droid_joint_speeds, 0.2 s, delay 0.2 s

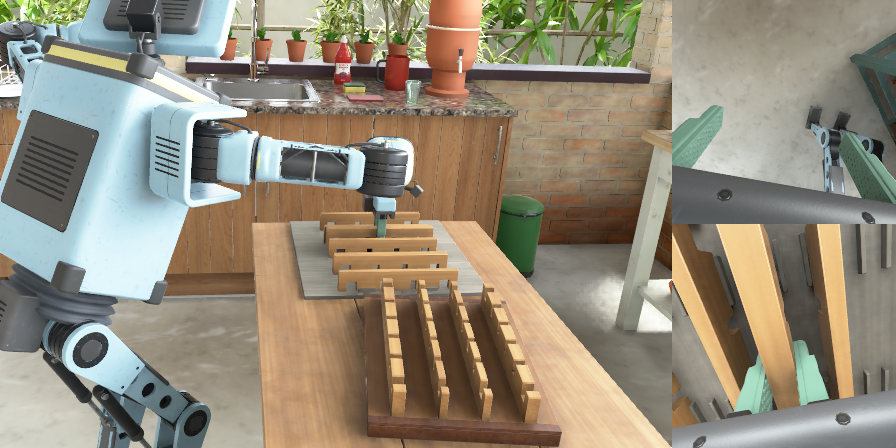R joints 111 53 -96 92 -94 79 82, 538 -333 39, 0 0 -100, -68 -73 0, 20. L joints 9 109 26 112 109 -90 29, 409 437 240, 0 0 -100, 0 -100 0, 110. Torso joints 402. Base. Camera -777 -1239 706, 73 58 -37, 64 -77 5

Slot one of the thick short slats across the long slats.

[0.17, 0.49, 0.11, 0.42, 0.09, 0.24, -0.06, 1.00, 0.01, 0.00, 0.00, 0.01, 0.00, 0.00, 0.01, 0.00, 0.000, 0.000, 0.000, 0.00]
